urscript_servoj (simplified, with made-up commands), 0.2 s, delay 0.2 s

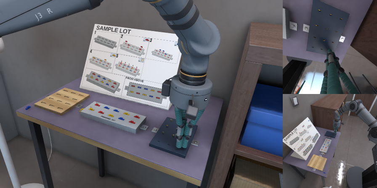R joints 32 2 60 73 -14 54 -108, 576 -338 34, 0 0 -100, 87 -50 0, 2. Torso joints 773. Base. Camera 84 -426 441, 81 36 -46, 43 -90 4
servoj([0.5597, 0.0282, 1.0455, 1.2813, -0.2501, 0.9498, -1.8863])
rq_move(251)
set_torso([0.773])
set_base([0.000, 0.000, 0.0000])

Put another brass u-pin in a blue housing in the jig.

servoj([0.5596, 0.0265, 1.0241, 1.2856, -0.2562, 0.9703, -1.8904])
rq_move(255)
